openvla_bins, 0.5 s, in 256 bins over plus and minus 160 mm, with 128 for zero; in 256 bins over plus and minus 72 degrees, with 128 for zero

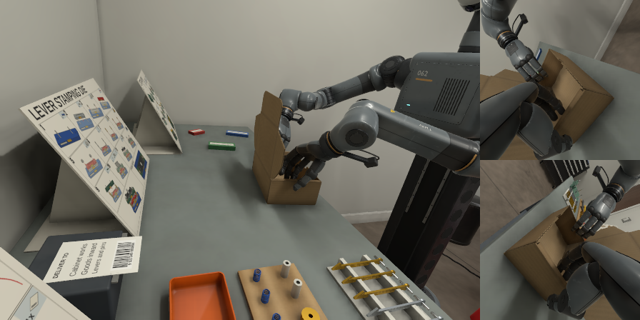R 108 -25 882, -55 80 26, 13 39 -91, 36, tips 17 21 123, 26 74 125, 6 73 125, -15 74 121. L 149 58 678, -54 81 24, 14 37 -92, 36, tips 16 -21 123, 26 -73 124, 6 -73 124, -15 -74 121. Base. Camera 369, 11 -92 -38

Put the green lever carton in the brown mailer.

138 83 139 122 163 111 192 128 119 128 128 135 128 128 138 128 127 137 128 168 103 94 143 118 93 152 128 130 128 128 126 128 128 125 128 128 126 128 128 128 128
